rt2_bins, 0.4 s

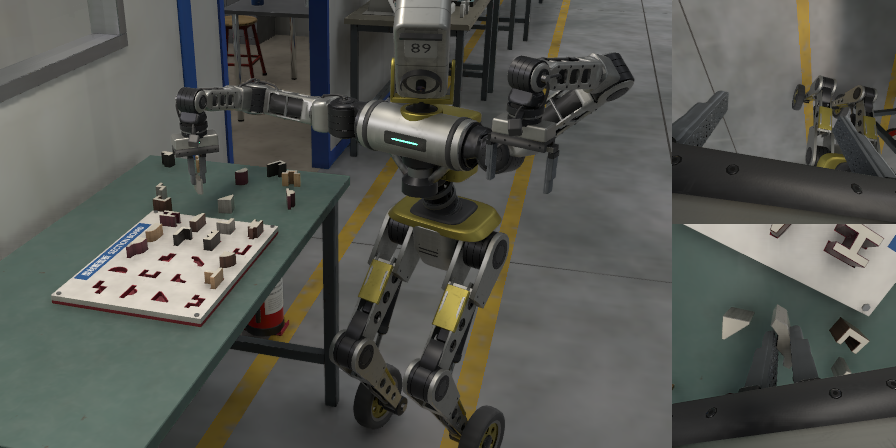R 345 -476 104, 0 0 -100, 85 -52 0, 14. L 302 385 294, 0 0 -100, 0 -100 0, 110. Base. Camera 1714 1011 907, -72 -55 -42, -60 80 -1

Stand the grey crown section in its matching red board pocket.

0 157 156 130 128 128 21 255 128 128 128 128 128 128 0 128 128 128
